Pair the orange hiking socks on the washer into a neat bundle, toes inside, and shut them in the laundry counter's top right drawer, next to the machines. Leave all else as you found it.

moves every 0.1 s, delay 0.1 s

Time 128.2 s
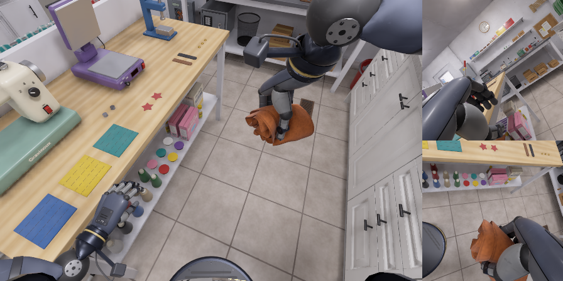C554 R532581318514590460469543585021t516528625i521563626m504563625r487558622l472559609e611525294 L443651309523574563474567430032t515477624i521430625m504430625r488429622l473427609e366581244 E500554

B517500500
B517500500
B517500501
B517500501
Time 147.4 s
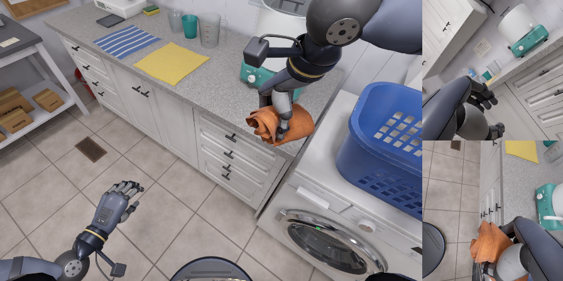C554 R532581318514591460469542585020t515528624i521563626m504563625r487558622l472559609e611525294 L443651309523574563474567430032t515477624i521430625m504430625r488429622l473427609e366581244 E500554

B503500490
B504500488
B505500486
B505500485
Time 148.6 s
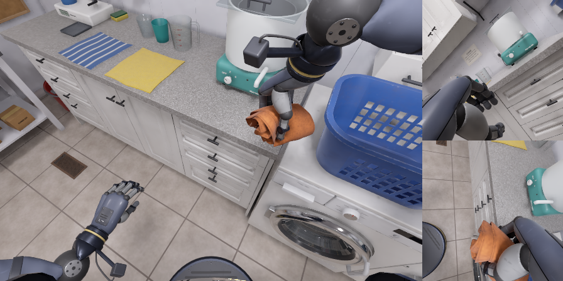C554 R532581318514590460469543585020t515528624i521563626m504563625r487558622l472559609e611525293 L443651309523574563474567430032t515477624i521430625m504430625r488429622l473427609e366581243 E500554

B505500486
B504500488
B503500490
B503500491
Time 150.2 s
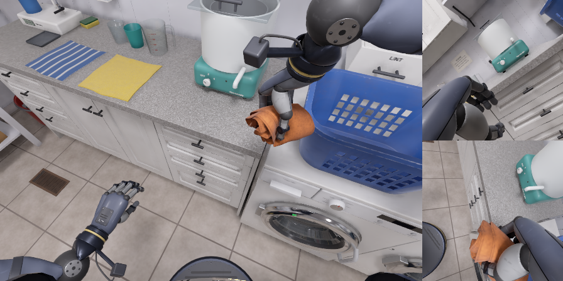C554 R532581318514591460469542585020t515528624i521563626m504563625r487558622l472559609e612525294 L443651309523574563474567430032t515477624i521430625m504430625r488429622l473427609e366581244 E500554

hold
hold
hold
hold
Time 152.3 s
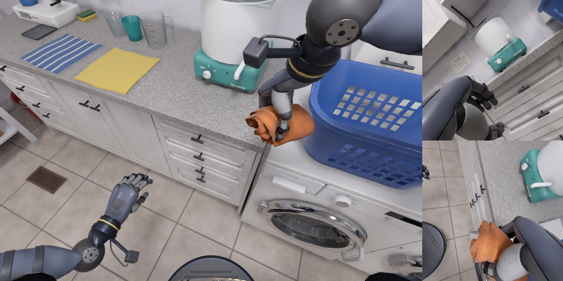C554 R532581318514591460469543585020t515528624i521563626m504563625r487558622l472559609e611525294 L451655321526569568476573436030t515476624i521430625m504430625r488430622l472428609e374595249 E500554

L527512542507502497500
L527512542508501497500
L527512542508501497500
L527512542507501497500e535524530
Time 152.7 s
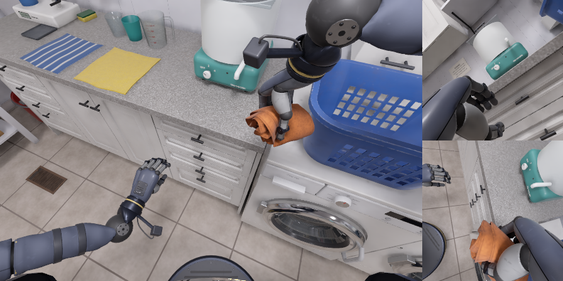C554 R532581318514591460469542585020t515528624i521563626m504563625r487558622l472559609e611525294 L463660340531559575478581445030t515476624i521430625m504430625r488430622l472428609e387608258 E500554

L527513542507501497500
L527513542508501498500
L526513540507501498500
L524512538506501498500
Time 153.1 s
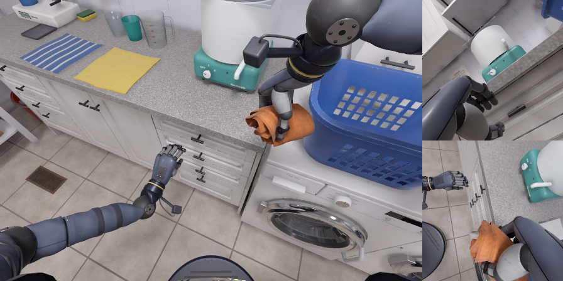C554 R532581318514591460469543585020t515528624i521563626m504563625r487558622l472559609e611525294 L475665358535549580481587455030t515476624i521430625m504430625r488430622l472428609e405616272 E500554

L519512533504501498500
L514512528
L511512524
L509511521
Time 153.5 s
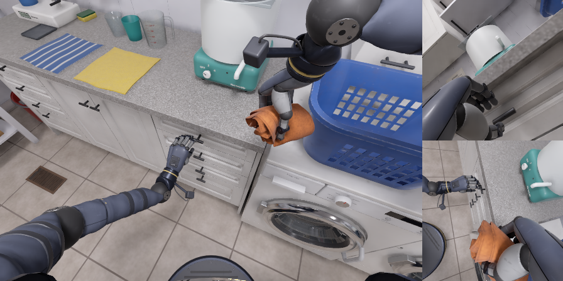C554 R532581318514591460469543585020t515528624i521563626m504563625r487558622l472559609e611525294 L483670372537543582482590460030t515476624i521430625m504430625r488430622l472428609e422618281 E500554

L506509515
L504505510
L502503504
hold
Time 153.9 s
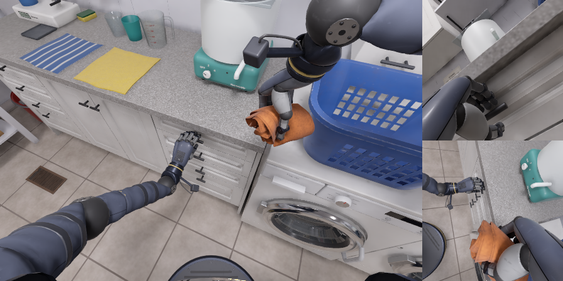C554 R532581318514591460469543585020t515528624i521563626m504563625r487558622l472559609e611525294 L485673378537544582482590460030t515476624i521430625m504430625r488430622l472428609e430618285 E500554

hold
Lt500496500i500504500m500504500r500504500l500504500
Lm500505500r500505500l500505500
Lt500496500i500505500m500505500r500505500l500505500
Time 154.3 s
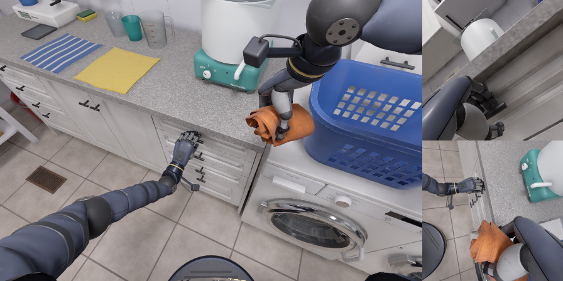C554 R532581318514590460469543585020t515528624i521563626m504563625r487558622l472559609e611525294 L485673378537544582482590460024t515473624i521433625m504434625r488433622l472431609e430618285 E500554

Lt500496500i500505500m500505500r500505500l500505500
Lt500496500i500505500m500505500r500505500l500505500
Lt500496500i500505500m500505500r500505500l500505500
L500500500t500496500i500500499m500505500r500505500l500505500
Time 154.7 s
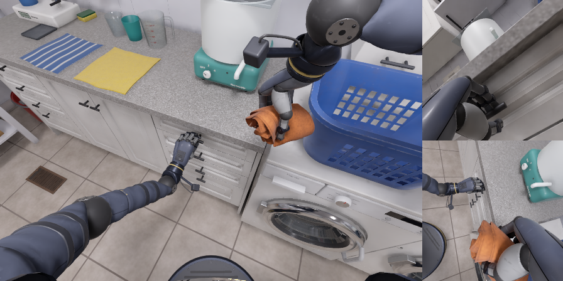C554 R532581318514591460469543585020t515528624i521563626m504563625r487558622l472559609e611525294 L485673378537544582482590460015t515468624i521438626m504440626r488439622l472437609e430618285 E500554

Lt500496500i500499500m500506500r500501500l500505500
Lt500496500m500501500l500505500
Lt500496500m500500499l500505500
Lt500496500l500505500
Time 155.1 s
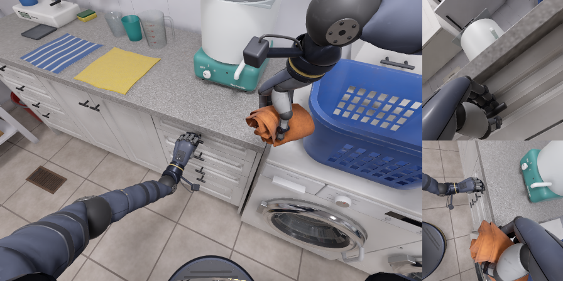C554 R532581318514591460469543585020t515528624i521563626m504563625r487558622l472559609e611525294 L485673378537544582482590460010t515464624i521437626m504441626r487439622l472444609e430618285 E500554

R500500500 Lt500496500
Lt500496500
Lt500496498i500504499m500502499r500502499l501497500
Lt502484494i499510497m500506498r500504499
Lt503474487i499516494m501509496r500505498
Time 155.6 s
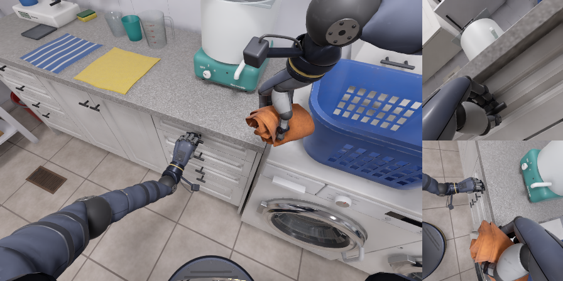C554 R532581318514591460469543585020t515528624i521563626m504563625r487558622l472559609e611525294 L485673378537544582482590460007t515461625i521437626m504440626r487439622l472446609e430618285 E500554

Lt504471485i499516494m501510495r501506498
Lt504471485
Li499516494
Lm500509496
hold
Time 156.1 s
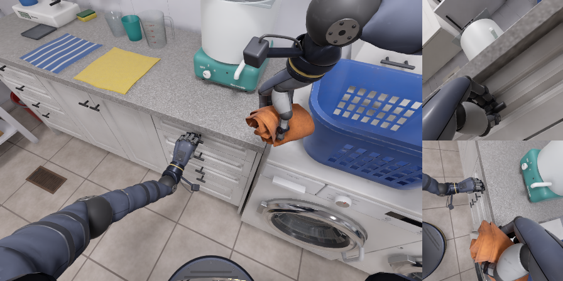C554 R532581318514590460469543585020t515528624i521563626m504563625r487558622l472559609e611525294 L485673378537544582482590460003t515459624i521439625m504442625r488440622l473444609e431618285 E500554

R500501499
R500506501501499501500 L498499498
R500512503502497501500 L497499495
R500523505503494502500 L496499491
R499532507505491504500 L493499486
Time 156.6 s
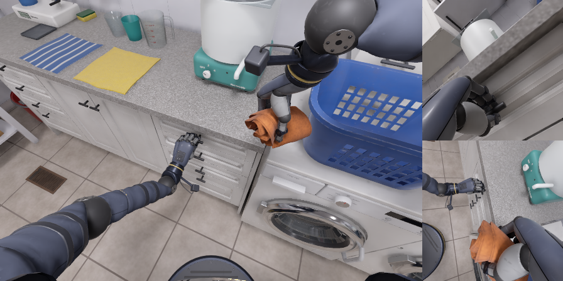C554 R532587319514592463464540584020t515528624i521563626m504563625r487558622l473559609e612528293 L485673377537544582482590460003t515459624i521440625m503442626r488440622l473444609e429618284 E500554

R499541508507489505500 L491499480
R498545508508488506500e507524499 L488499474
R497544506508487506500 L486499469
R497541505509486506500t500501500 L485499468
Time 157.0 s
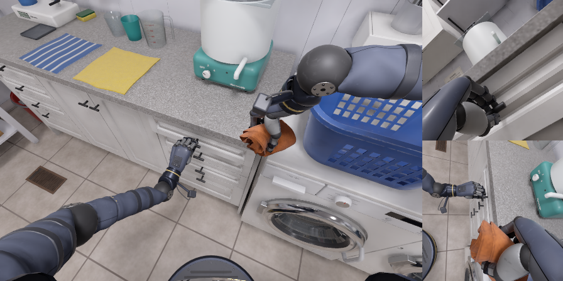C554 R532606324512596474447528580020t515528624i521563626m504563625r487558622l472559609e615539294 L481673368537544582482590460003t515459624i521440625m503442625r488440622l473444609e420619279 E500554

R498537503509486507500 L484499467
R498534501509486507500 L484499466
R498531500509486507500 L482499462500499500500
R496530498509486506500 L481499459
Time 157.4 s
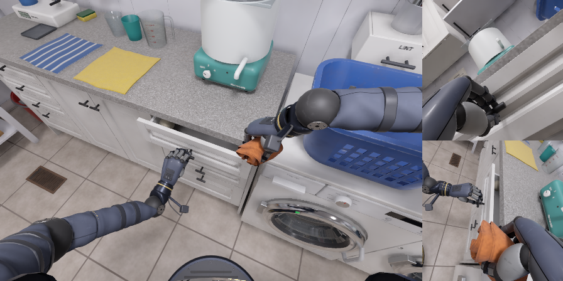C554 R531621326507599488429513569020t515528625i521563626m504563625r487558622l472559609e619549291 L475673354537544582482590460003t515459624i521440625m503442625r488440622l473444609e408619270 E500554

R496526498508487506500 L480499457
R497522498506489505500 L480499458
R499516499505493504500 L482499461
R499511499503496502500 L483499464
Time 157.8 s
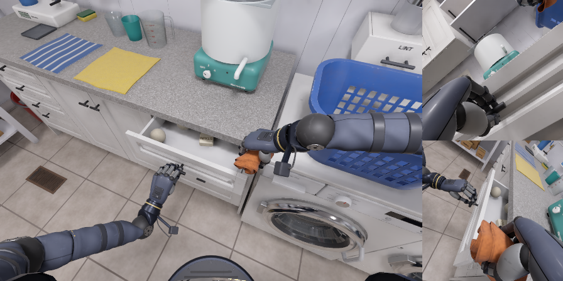C554 R529631326501600499418502558020t515528625i521563626m504563625r487558622l472559609e621555289 L468673338537544582482590460003t515459624i521440625m503442625r488440622l473444609e399617261 E500554

R500505499502498501500e500499500 L484499467
Re500498500 L485499469
L487499473
L489499477
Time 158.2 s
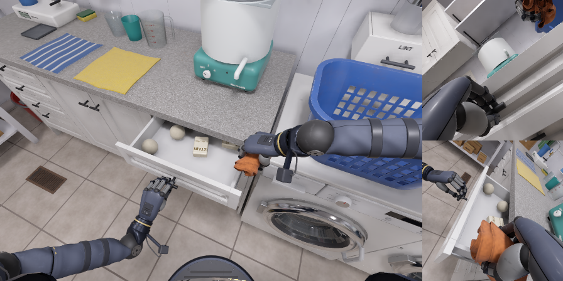C554 R529632326500600500417500556020t515528625i521563626m504563625r487558622l472559609e621555289 L463673326537544582482590460003t515459624i521440625m503442625r488440622l473444609e394615255 E500554

L491499482
L493499486
L495499490t505472486i499514495m501510495r500506498
L496499493
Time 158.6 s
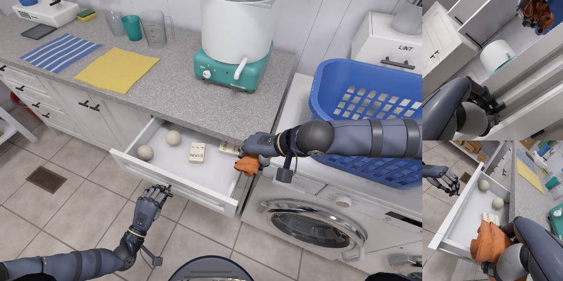C554 R529632326500600500417500556020t515528625i521563626m504563625r487558622l472559609e621556288 L459673319537544582482590460003t515459624i521440625m503442625r488440622l473444609e391613251 E500554

hold
hold
hold
hold
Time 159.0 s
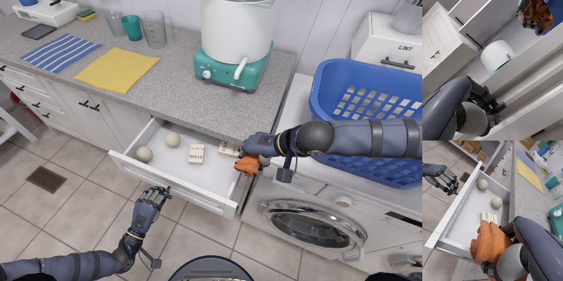C554 R529632326500600500417500556020t515528625i521563626m504563625r487558622l472559609e621556289 L459673319537544582482590460003t515459624i521440625m503442625r487440622l473444609e390613251 E500554

hold
R499499500
R498499499
hold
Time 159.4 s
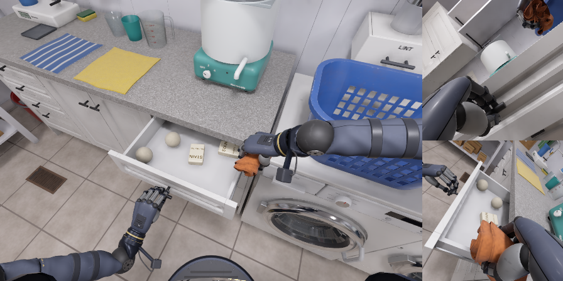C554 R529632326500600500417500556020t515528625i521563626m504563625r487558622l472559609e621556289 L459673319537544582482590460003t515459624i521440625m503442625r487440622l473444609e390613251 E500554

hold
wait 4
R494501501
R486502503
R475504505
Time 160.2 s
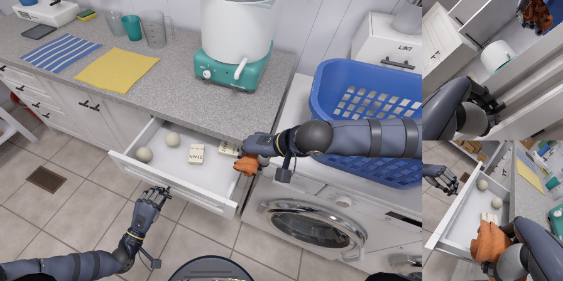C554 R527632326500600500417500556020t515528625i521563626m504563625r487558622l472559609e619557291 L459673319537544582482590460003t515459624i521440625m503442625r487440622l473444609e390613251 E500554

R466506506500499500500
R458509508
R453510509e460516531
R456513508e461514527
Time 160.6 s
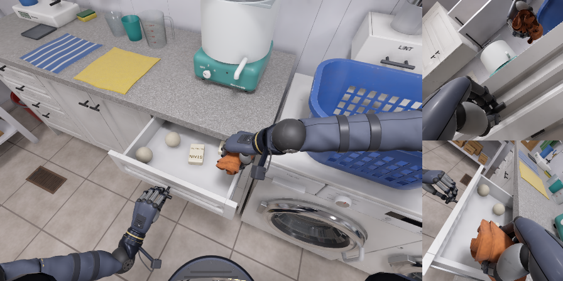C554 R512636329500600500417500556020t515528625i521563626m504563625r487558622l472559609e605562303 L459673319537544582482590460003t515459624i521440625m503442625r487440622l473444609e390613251 E500554

R463517507
R475522505
R484527503
R493531501
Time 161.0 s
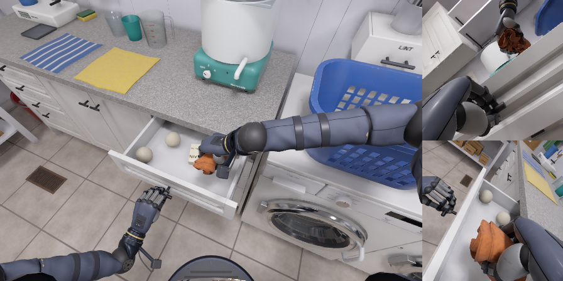C554 R498644332500600500417501556020t515528625i521563626m504563625r487558622l472559609e593570309 L459673319537544582482590460003t515459624i521440625m503442625r487440622l473444609e390613251 E500554

R498533500
R500534499
R500535499e494521495
R500535499e493520495
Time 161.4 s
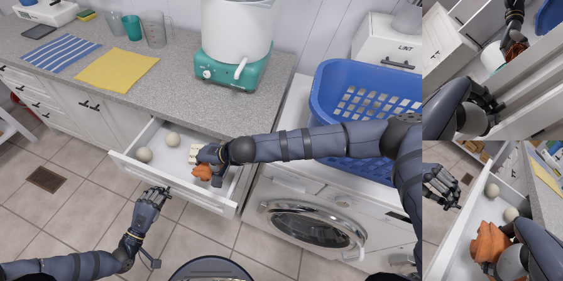C554 R497657333500600500417500556020t515528625i521563626m504563625r487558622l472559609e591578308 L459673319537544582482590460003t515459624i521440625m503442625r487440622l473444609e390613251 E500554

R500534500e493520494
R500530500e493518494
R500525500e494515495
R500518500e496512496
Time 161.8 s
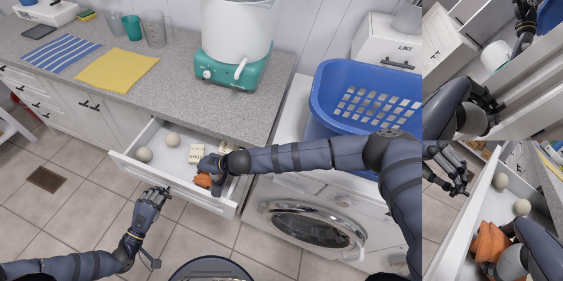C554 R497673333500600500417500556020t515528625i521563626m504563625r487558622l472559609e587587305 L459673319537544582482590460003t515459624i521440625m503442625r487440622l473444609e390613251 E500554

R500512499e497508497
R500505500t499493501i500507501m500508502r500509502l499508502
Rt499479501i500522501m500520502r500523502l498523501
R500500499t500471500i500528501m500525501r500535500l499530498
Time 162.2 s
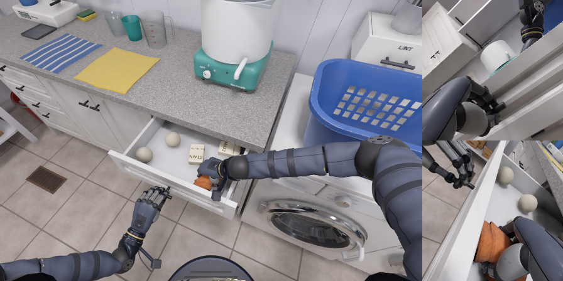C554 R497677333500600500417500556023t515527625i521564626m504565625r487560622l472561610e586589305 L459673319537544582482590460003t515459624i521440625m503442625r487440622l473444609e390613251 E500554

Rt500476499i500525499m500525499r501526499l502524497
Rl501515496
Rr500507499l502506498
Rl500505498 Li499513495r501507497
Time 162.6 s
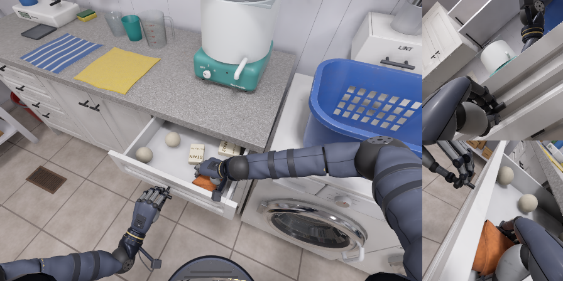C554 R497677333500600500417500556082t515498625i521595626m504594626r488593623l472592608e586589305 L459673319537544582482590460003t515459624i521440625m503442625r487440622l473444609e390613251 E500554

Rl500503499
Rl500502499
hold
hold
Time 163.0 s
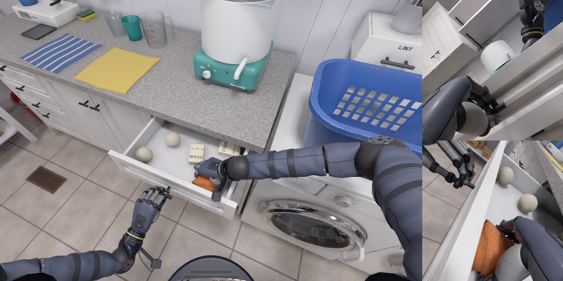C554 R497677333500600500417500556085t515497625i521596626m504597626r487597622l473596606e586589305 L459673319537544582482590460003t515459624i521440625m503442625r487441622l473444609e390613251 E500554

R500495500
R500489500l499503499
R500481500
R500474499
